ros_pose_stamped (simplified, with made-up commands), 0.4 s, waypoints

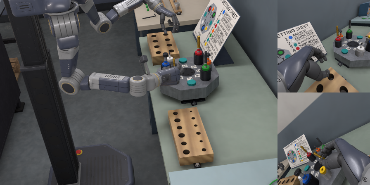R 500 -116 977, 32 91 -28, 95 -30 11, 5, tips 15 37 125, 24 57 126, 7 58 125, -10 43 56, -22 42 51. L 541 289 952, -1 -48 -88, -90 39 -21, 30, tips 15 -25 124, 24 -69 125, 6 -69 125, -10 -40 66, -22 -39 60. Base. Camera 302 -1462 1820, 2 81 -58, 99 -8 -9
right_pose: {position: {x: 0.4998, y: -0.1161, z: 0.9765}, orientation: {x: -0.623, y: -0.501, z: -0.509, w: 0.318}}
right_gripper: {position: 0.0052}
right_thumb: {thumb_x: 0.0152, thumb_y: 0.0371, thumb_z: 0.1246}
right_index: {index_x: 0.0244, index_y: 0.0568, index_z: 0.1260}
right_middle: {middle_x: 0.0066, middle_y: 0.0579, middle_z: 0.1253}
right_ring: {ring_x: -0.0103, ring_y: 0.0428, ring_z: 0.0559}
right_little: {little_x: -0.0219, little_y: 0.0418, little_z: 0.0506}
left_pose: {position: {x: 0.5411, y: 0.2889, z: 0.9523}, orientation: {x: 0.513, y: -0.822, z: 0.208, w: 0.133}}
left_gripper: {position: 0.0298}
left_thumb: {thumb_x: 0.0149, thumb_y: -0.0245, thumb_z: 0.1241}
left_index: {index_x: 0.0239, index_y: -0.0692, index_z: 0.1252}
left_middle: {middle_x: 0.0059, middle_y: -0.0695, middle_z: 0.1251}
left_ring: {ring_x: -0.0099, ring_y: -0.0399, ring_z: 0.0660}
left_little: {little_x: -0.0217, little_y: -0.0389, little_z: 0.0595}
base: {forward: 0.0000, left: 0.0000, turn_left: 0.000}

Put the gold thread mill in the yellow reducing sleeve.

right_pose: {position: {x: 0.5037, y: -0.0764, z: 0.9867}, orientation: {x: -0.612, y: -0.404, z: -0.554, w: 0.394}}
right_gripper: {position: 0.0000}
right_thumb: {thumb_x: 0.0170, thumb_y: 0.0466, thumb_z: 0.1217}
right_index: {index_x: 0.0234, index_y: 0.0521, index_z: 0.1248}
right_middle: {middle_x: 0.0064, middle_y: 0.0545, middle_z: 0.1240}
right_ring: {ring_x: -0.0106, ring_y: 0.0423, ring_z: 0.0556}
right_little: {little_x: -0.0215, little_y: 0.0418, little_z: 0.0505}
left_pose: {position: {x: 0.5411, y: 0.2891, z: 0.9522}, orientation: {x: 0.513, y: -0.822, z: 0.208, w: 0.133}}
left_thumb: {thumb_x: 0.0147, thumb_y: -0.0238, thumb_z: 0.1243}
left_index: {index_x: 0.0238, index_y: -0.0699, index_z: 0.1253}
left_middle: {middle_x: 0.0059, middle_y: -0.0697, middle_z: 0.1253}
left_ring: {ring_x: -0.0099, ring_y: -0.0399, ring_z: 0.0656}
left_little: {little_x: -0.0215, little_y: -0.0388, little_z: 0.0595}
base: {forward: 0.0001, left: 0.0000, turn_left: 0.000}
